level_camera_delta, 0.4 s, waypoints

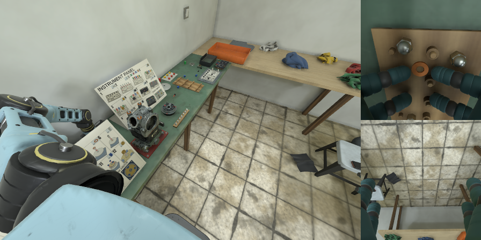R 482 327 58, 17 94 29, -85 0 52, 112, tips 19 -66 131, 19 66 131, -19 66 131, -19 -66 131. L -484 682 411, -5 100 -9, 90 1 -43, 21, tips 19 18 109, 19 -18 109, -19 -18 109, -19 18 109. Base. Head 31 49. Camera 1465, 0 75 66, 100 0 0

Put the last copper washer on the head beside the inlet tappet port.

R500500500500500500500t500500500i500500500m500500500r500500500 L500503500500500500492t500496501i500504501m500505500r500495500
